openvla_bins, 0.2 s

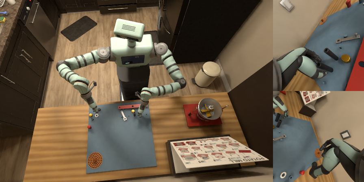R -282 113 968, -12 46 88, 51 79 -34, 28, tips 13 12 90, 13 67 92, 5 36 62. L 33 173 1166, 1 42 91, 29 -87 40, 30, tips 13 -18 104, 17 -61 105, 4 -61 105. Base. Camera 1207, -1 -43 -90

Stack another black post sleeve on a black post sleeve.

128 128 128 128 128 128 88 128 128 128 128 128 128 128 128 128 128 128 128 128 128 128 66 128 126 128 128 130 128 128 130 128 128 128 128
